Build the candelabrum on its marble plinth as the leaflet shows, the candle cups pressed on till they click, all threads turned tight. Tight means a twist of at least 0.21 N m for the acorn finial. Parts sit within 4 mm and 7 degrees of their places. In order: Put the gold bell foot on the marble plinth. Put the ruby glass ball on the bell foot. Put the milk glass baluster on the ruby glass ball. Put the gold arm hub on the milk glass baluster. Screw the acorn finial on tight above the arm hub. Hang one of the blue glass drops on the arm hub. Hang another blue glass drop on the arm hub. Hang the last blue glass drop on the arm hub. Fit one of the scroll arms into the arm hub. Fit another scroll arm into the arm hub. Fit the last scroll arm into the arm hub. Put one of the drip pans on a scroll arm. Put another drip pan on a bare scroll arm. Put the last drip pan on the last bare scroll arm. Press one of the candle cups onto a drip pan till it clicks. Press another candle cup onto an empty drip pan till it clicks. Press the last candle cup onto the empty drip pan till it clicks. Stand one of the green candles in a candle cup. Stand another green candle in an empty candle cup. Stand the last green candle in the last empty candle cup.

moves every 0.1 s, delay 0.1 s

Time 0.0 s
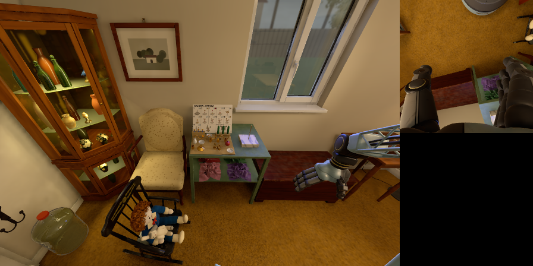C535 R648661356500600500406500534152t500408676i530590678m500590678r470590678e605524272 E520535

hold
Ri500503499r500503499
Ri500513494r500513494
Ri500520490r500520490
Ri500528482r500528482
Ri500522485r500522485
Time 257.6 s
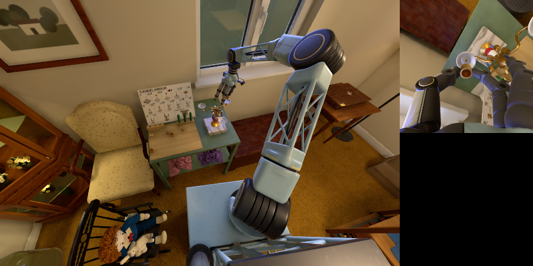C555 R553675460498600498428497430020t500477675i530595676m500520677r470597676e592560362 E493554

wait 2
R501501498
R503503496499501500500
R503505496
R502506497
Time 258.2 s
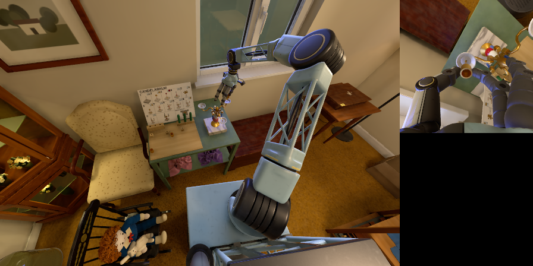C555 R554676460498600498428497430020t500477675i530595676m500520677r470597676e593560362 E493554

R500508499
R500508499
R499507500
R499505500
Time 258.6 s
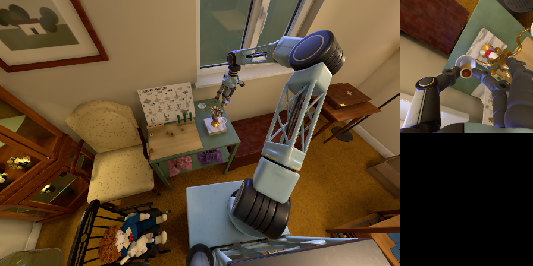C555 R554679459498600497428496431020t500477675i530595676m500520677r470597676e593561363 E493554

R499504500
R500505500
hold
hold
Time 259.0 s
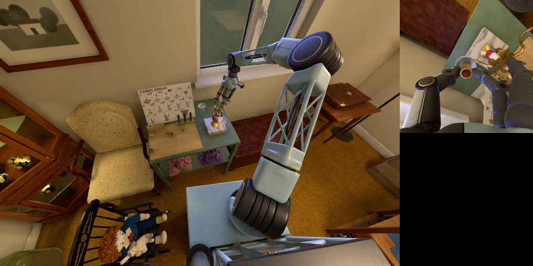C555 R554681459498600497428496431020t500477675i530595676m500520677r470597676e593562363 E493554

hold
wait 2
R500504499
R500509499
R499512499
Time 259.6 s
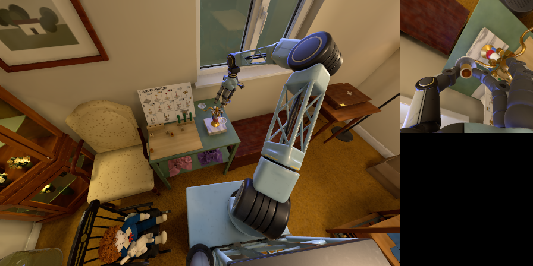C555 R554682459498600497428497431020t500477675i530595676m500520677r470597676e593563364 E493554

R499513499
hold
R499511499
hold
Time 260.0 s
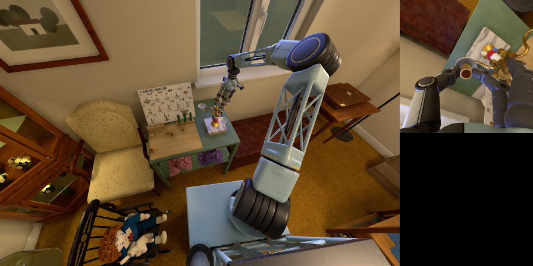C555 R554684460498600498428497431020t500476675i530595676m500520676r470597676e593563365 E493554

hold
R500504499e503504501
R500499499
R499498499500500499500
R498497498501500498500
R498497498502500498500
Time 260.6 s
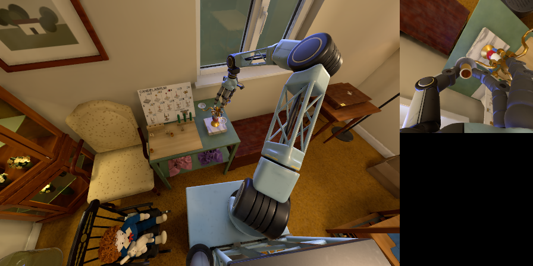C555 R554683459498600497428497431020t500476675i530595676m500519676r470597676e593563364 E493555

R498497498503500498500
R498498498502500498500
R498497498502500498500
hold
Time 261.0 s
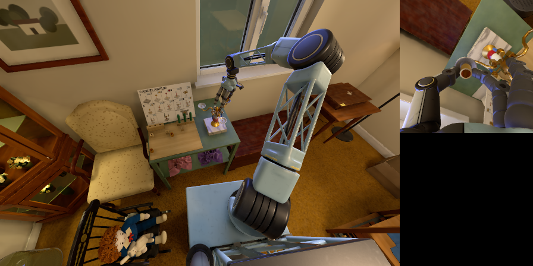C555 R553682458501600501428501431020t500476675i530595676m500519676r470597676e591560363 E493554

R499499499501500499500
hold
hold
R500500499
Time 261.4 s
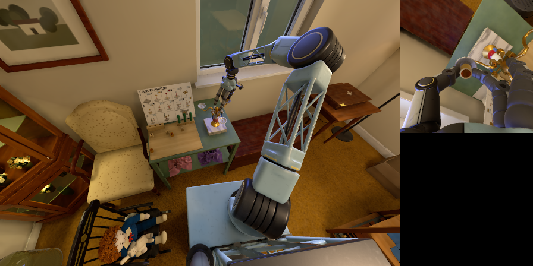C555 R553681458503600502428503431020t500476675i530595676m500519676r470597676e590559362 E493554

hold
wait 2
R500501500499500501500
R501503501497500503500
R502505502496500504500
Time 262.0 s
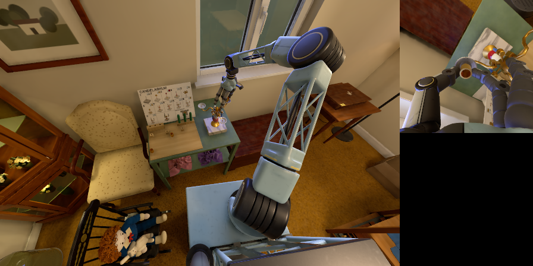C555 R553682458502600501428503431020t500476675i530595676m500519676r470597676e591559362 E493554

R502505502497500503500
R501503501498500502500
hold
hold
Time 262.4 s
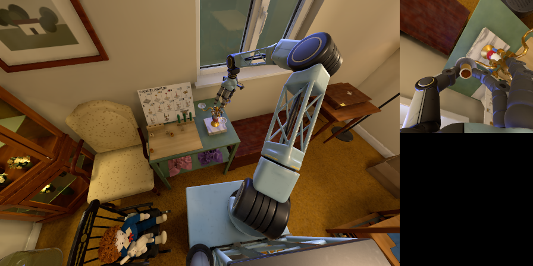C555 R554683459498600497428497431020t500476675i530595676m500519676r470597676e593563364 E493554

Rt500517494m500477491
Rt500506498m500492497
Rt500499500m500500501
Rm500501500
hold
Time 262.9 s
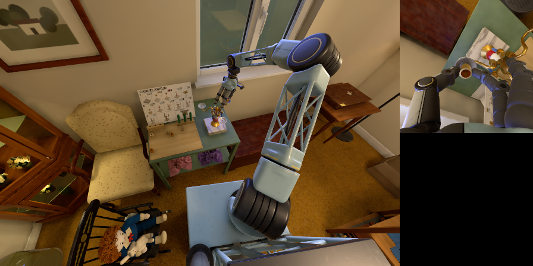C555 R554683459498600497428496431023t500474676i530595676m500520677r470597676e593564364 E493554

Rt500500499m500501500
Rt500498500m500503500
hold
Rt500498500
hold
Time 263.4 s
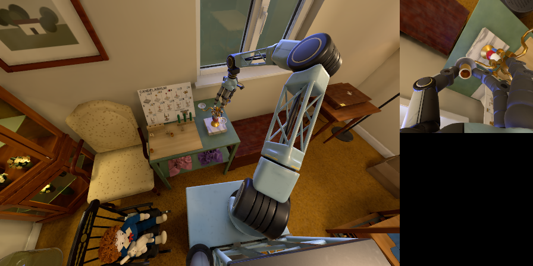C555 R554683459498600497428496431028t500472676i530595676m500523677r470597676e593564364 E493554

hold
Ri500511494m500501500r500510494
Ri500517491m500502501r500516490
Ri500517491m500503501r500520487
Ri500516490r500516489
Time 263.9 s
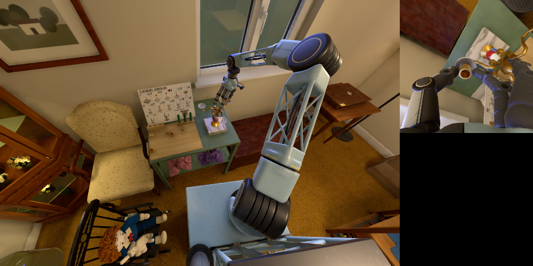C555 R554683459498600497428496431031t500471676i530607670m500525677r470608669e593564364 E493554

Ri500514490r500512491
R500493500t500496500i500510491m500504500r500508494
R500482500m500505500
R493471497i500504496r500502498
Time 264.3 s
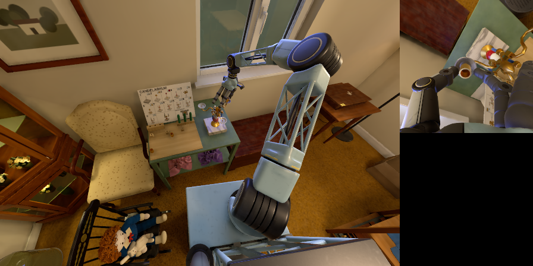C555 R554682459498600497428496431035t500469676i530621661m500528678r470624658e593563364 E493554

R482465492i500505496
R466470485r500502498
R451482479i500505496r500504496e481481493
R441496475i500502498e478486498
